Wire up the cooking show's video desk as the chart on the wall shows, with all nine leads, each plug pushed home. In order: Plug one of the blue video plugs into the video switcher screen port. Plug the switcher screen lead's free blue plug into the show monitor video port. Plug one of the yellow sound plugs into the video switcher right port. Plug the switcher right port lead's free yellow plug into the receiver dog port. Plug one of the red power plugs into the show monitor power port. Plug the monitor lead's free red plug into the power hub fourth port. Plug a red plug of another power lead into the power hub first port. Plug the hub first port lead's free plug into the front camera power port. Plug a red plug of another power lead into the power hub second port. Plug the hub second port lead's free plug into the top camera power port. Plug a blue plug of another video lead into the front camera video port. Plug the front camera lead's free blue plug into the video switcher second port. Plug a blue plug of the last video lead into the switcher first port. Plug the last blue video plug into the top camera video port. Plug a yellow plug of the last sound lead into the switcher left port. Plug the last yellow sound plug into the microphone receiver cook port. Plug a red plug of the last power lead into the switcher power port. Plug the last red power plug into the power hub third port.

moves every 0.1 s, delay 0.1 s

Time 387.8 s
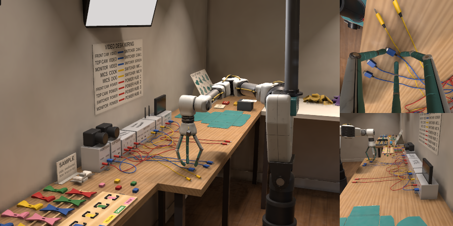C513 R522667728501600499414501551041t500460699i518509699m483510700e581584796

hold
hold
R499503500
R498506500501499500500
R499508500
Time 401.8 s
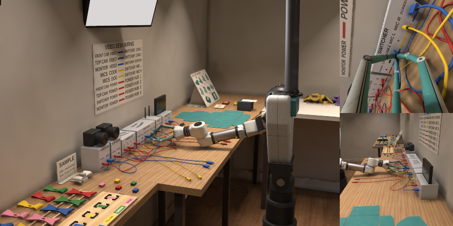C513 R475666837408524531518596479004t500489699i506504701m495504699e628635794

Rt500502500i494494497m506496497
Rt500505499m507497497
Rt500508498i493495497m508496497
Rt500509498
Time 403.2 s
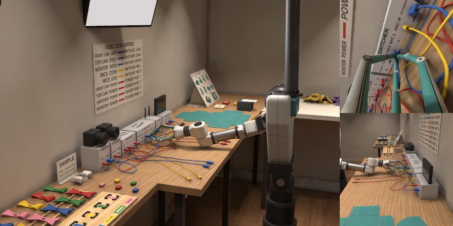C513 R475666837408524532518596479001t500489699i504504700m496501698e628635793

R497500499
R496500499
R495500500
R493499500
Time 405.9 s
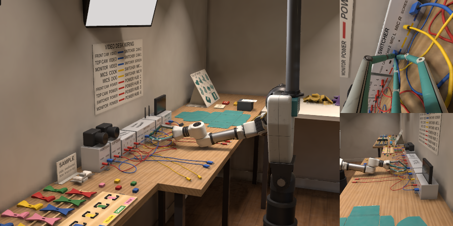C513 R474666837408523532517596479001t500489701i503504700m495501698e626636793

Rt500500498i494494497
Rt500501497i493495497m509495496
Rt500503497i493495497m509495496
Rt500505498
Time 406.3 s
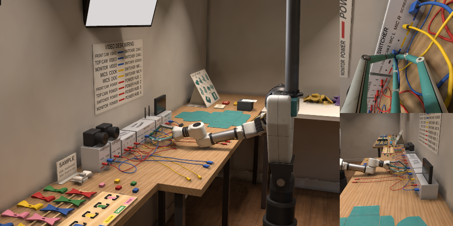C513 R473666837408524532518596479001t500487698i503502699m495499698e626636793

Rt500504500i498499499m502501500
Rt500484500i514508500m487511502
Rt500486499m485512502
Rt500486499i514507500m485513502
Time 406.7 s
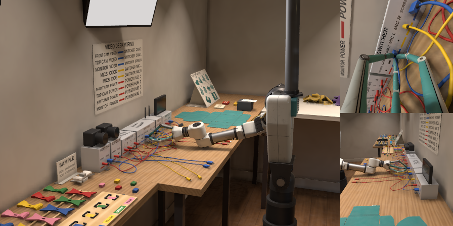C513 R473666837408524532518596479017t500479698i510506699m490505698e626636793

Rt500482500i506503500m490508501
Rt500486501i501501500m499501500
Rt500492502m503497500
Ri499499500m505496500
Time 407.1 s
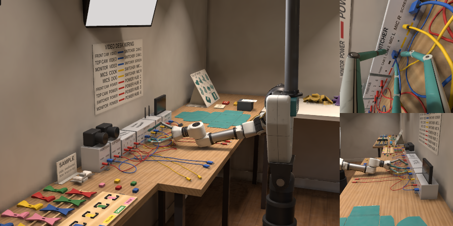C513 R473667837408524532518596479045t500459698i518511699m479514700e626636793

Rt500501501
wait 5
R501498499
hold
hold
hold
R503487495500501497500e504476513
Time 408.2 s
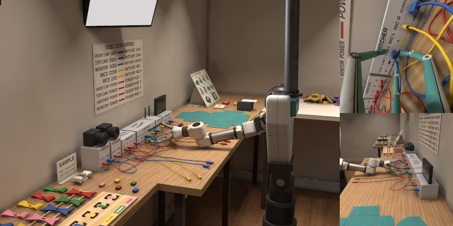C513 R473667837408524532518596479041t500460699i518510699m483510700e626636793

R508479492498503494500e506451526
R513471490496508490500e506431533
R518476489493513485500e502433528
R521480488491517482500
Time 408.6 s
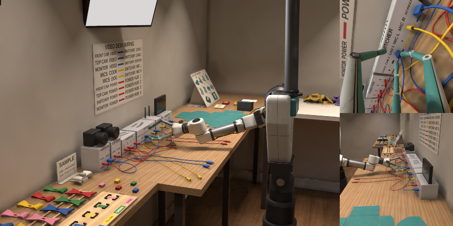C513 R474661835410528534521595477041t500460699i518510699m483510700e627624799

R522483486490518480500
R521483483489519479500
R522482476485526478500
R523481469482533477500
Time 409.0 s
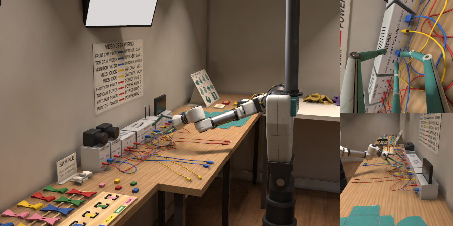C513 R481656833425548546533587462041t500460699i518510699m483510700e625608805

R527482459478541477500
R531483453475548479500
R534486447474554484500
R536489445474558488500e437496483
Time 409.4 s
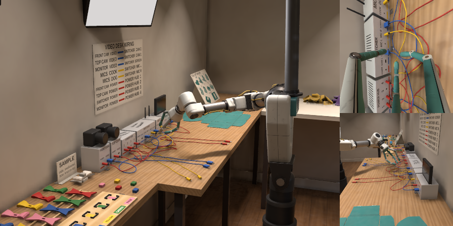C513 R492653823461574555529566431041t500460699i518510699m483510700e609606803

R537493444476560493500e454482489
R539495444478561497500e471467496
R540498445480561501500e491457504
R542500445481562505500e507452509
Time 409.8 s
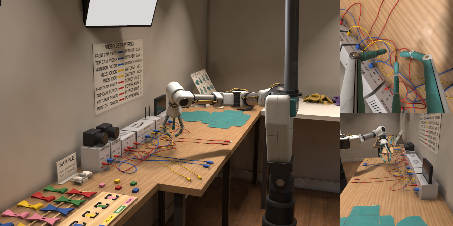C513 R506652805501590543483542411041t500460699i518510699m483510700e592602800

R543503444484563508500e521457512
R544505444486564510500e532473513
R545508444488564511500
R544509444490564512500
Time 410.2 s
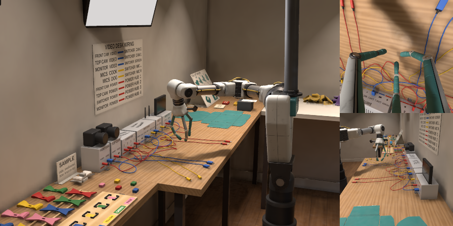C513 R521653786515597520427524437041t500460699i518510699m483510700e596588803

R544511445493565512500
R543513445496565511500
R541517448498561510500
R537520453499556508500
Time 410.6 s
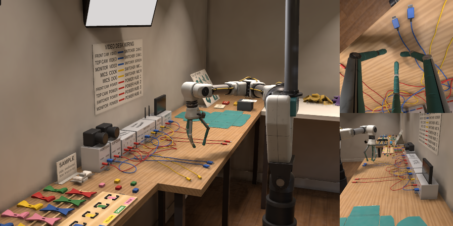C513 R535657768509600502400509499041t500460699i518510699m483510700e610589806

R530523463500545506500
R521524474500532504500
R512520485500519502500
hold
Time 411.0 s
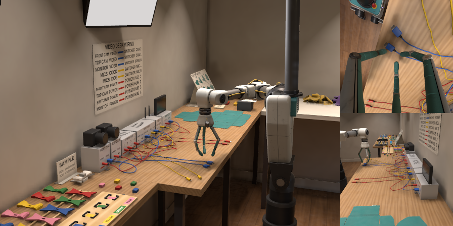C513 R545664755501600500414501551041t500460699i518510699m483510700e619592807

R502504496
hold
hold
hold
hold
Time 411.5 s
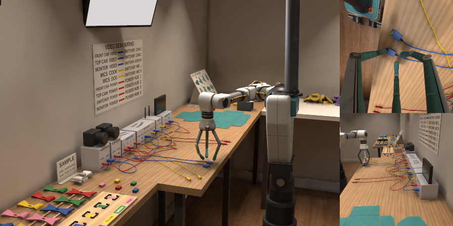C513 R546668753501600499418501557041t500460699i518510699m483510700e620593807

hold
R500500499
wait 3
R500500499
R499503499
R498506499
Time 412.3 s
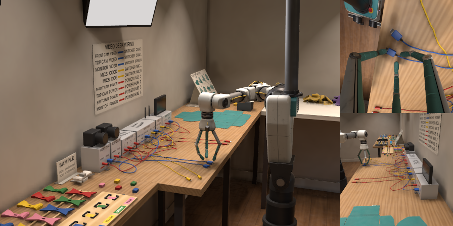C513 R546668753501600499418501557041t500460699i518510699m483510700e619594807

R499508499
R500508499
R501506499
R501504498
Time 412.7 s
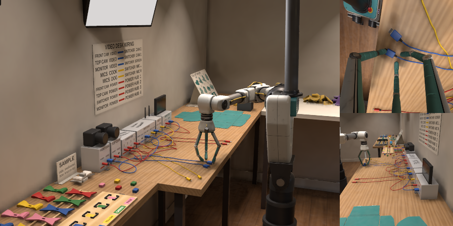C513 R546671753501600499418501557041t500460699i518510699m483510700e619595807

R501503498
R502503498
hold
Rt500502500
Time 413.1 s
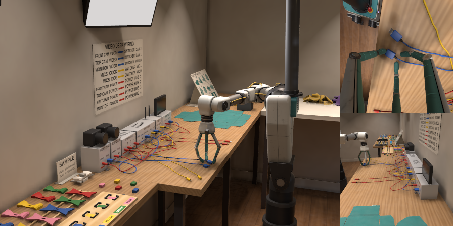C513 R546672753501600499418501557041t500459699i518510699m483510700e619595807

hold
Rt500503501
hold
R500500499t500504501
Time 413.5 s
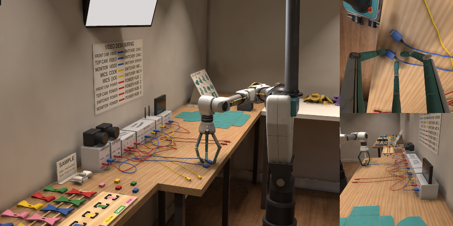C513 R546672753501600499418501557041t500460700i518510699m483510700e619595807

Rt500504500
Rt500503499i496498501m504497501
Rt500503498
Rt500501498i496498501m505497501
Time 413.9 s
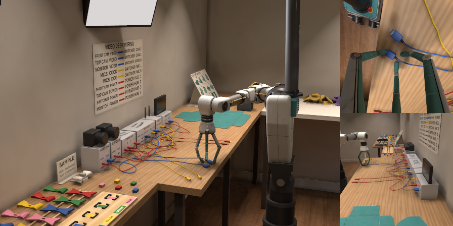C513 R546672753501600499418501557039t500461700i517509700m484510700e619595807

Rt500499499i494497500m506496500
Rt500497500i494497500m507496499
Rt500497502i493496499m506497499
Rt500499502
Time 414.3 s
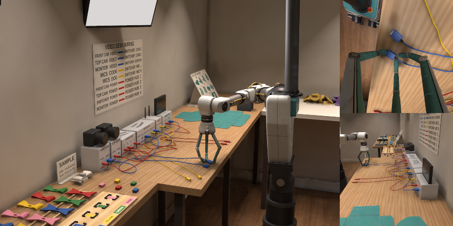C513 R546672753501600499418501557028t500460698i510506700m491505700e619595807

Rt500502502
Rt500503501
Rt500504500
Rt500504499
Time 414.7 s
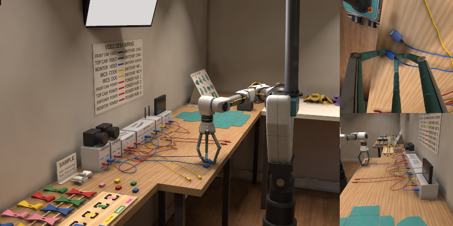C513 R546672753501600499418501557024t500459701i506503700m494503700e619595807

Rt500502498
Rt500499498
Rt500496498
Rt500497500
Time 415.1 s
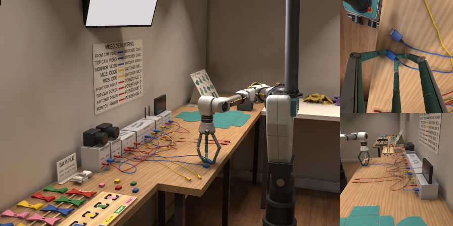C513 R546672753501600499418501557022t500462699i506503700m494503700e619595807

Rt500499501
hold
R500499499499500498500t500501501
R498499501493501490500t500502501
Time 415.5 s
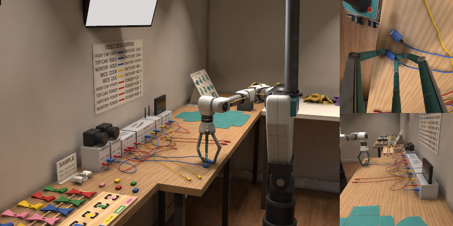C513 R546672753501600499418501557024t500459699i506503700m494503700e619595807

R496499502486501480500t500503501
R495499503480502471500
R495499502476501467500t500500499
R496500500475501466500t500499499
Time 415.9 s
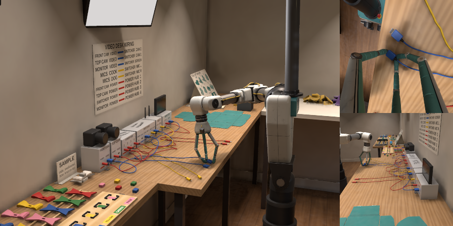C513 R546673753518598488421522557022t500461700i506503700m494504700e613596806

R497500499476500469500t500498498m500499499
R498500498484500479500t500499500
R499499498491500489500
hold
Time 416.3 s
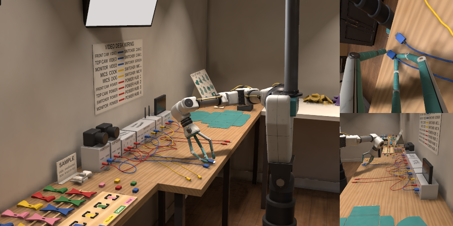C513 R547672752549579464436561547023t500459699i506503700m494503699e599600802

hold
R501499499
hold
hold
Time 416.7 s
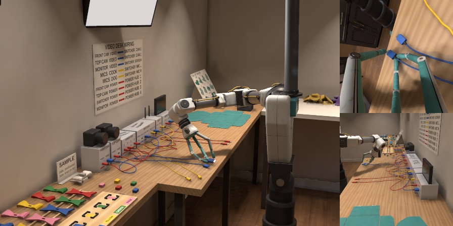C513 R547672752552576462438565545023t500459699i506503700m494503699e597600802

hold
R502499499
hold
hold
R501499499
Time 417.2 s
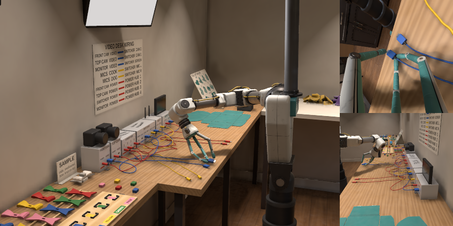C513 R547672752552576462438564545023t500459699i506503700m494503699e598600802

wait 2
Rt500507501m500500501
Rt500505502
Rt500505501m501500500
Rt500507500
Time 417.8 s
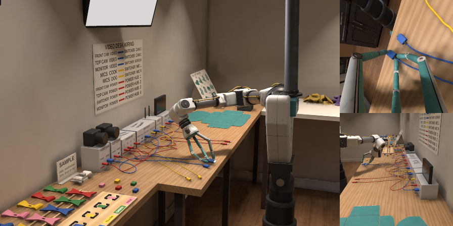C513 R547672752552576462438564545020t500465701i506503700m494503700e598600802

Rt500508500m502500499
Rt500507500m501500500
Rt500507500
Rt500508500
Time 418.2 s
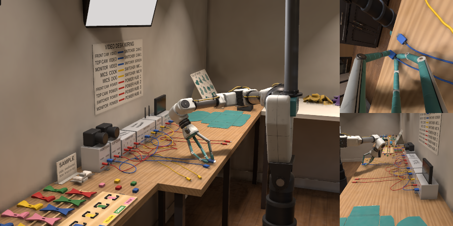C513 R547672752552576462438564545014t500473701i506503700m494503700e598600802

Rt500508500
Rt500508499
Rt500510498m501498499
Rm501496498
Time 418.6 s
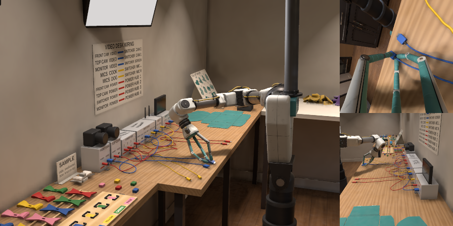C513 R547672752552576462438564545010t500481701i506504700m494505700e598600802

Ri498497499m500494498
Ri498495499m500493498
Rt500497498i498493498m501491498
Ri498492498m502490498
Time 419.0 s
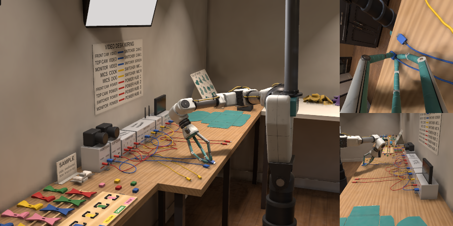C513 R548672752552576462438564545009t500483701i506505700m494505699e598600802

Rt500497498i498492497m503492498
Rt500495499i498496498m504496499
Rt500492500i498501499m505501500
Rt500491501i499507501m504506501
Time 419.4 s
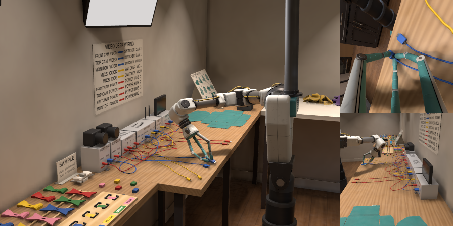C513 R547672752552576462438564545012t500475699i505498698m495498698e598600802

Rt500496502i500509503m501508502
Rt500503501i500504502m499504501
Rt500507500i500499500m498499500
Rt500506499m499498499
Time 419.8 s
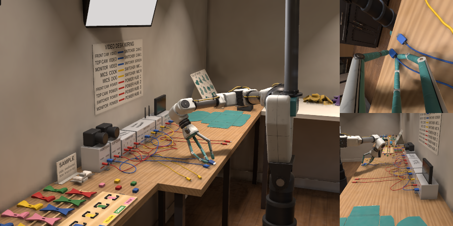C513 R547672752552576462438564545018t500469701i506506701m496505701e598600802

hold
hold
Rt500501500
R501499498
R503499497
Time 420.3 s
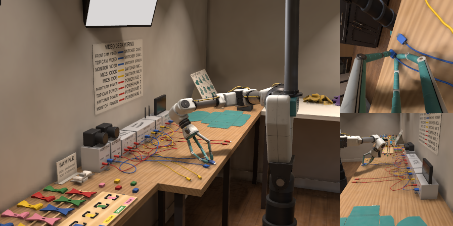C513 R547672752552576462438564545013t500475700i506504700m495504700e598600802

R505499496
R506499495
R505499496
hold
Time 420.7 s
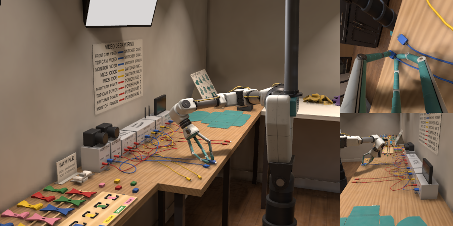C513 R549672751552577462438564545013t500476700i506504700m495504700e599600802

Ri499499499
hold
hold
Rt500502500
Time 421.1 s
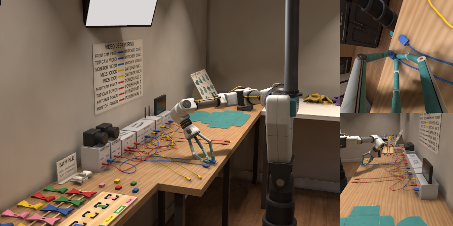C513 R549672751552577462438564545012t500476700i506503699m495504700e599600802

Rt500506501
Ri499499501
Rt500507500
Rt500509498m500498499
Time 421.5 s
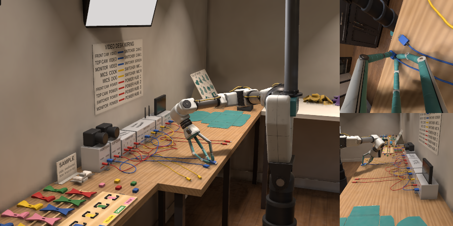C513 R549672751552576462438564545010t500480701i506503700m494504700e599600802

Rt500509498i498499499
Ri498498498m500496498
Ri500497498m501494498
Ri501496498m503492498
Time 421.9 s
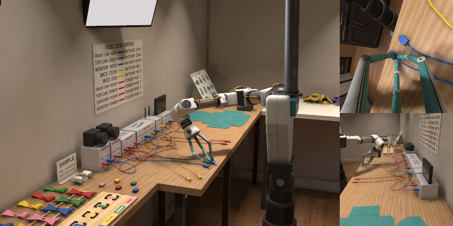C513 R549672751552576462438564545008t500484700i505505700m493505700e599600802

Ri501495498m503491499
hold
hold
R501497498
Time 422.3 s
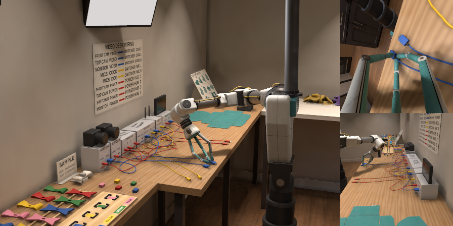C513 R549672751552576462438564545008t500483701i508503699m495503700e599600802

R500488499501498501500e499491501
R498477501502493502500e494488500
R490464506503477505500e478475496
R483457511504460509500e466459492
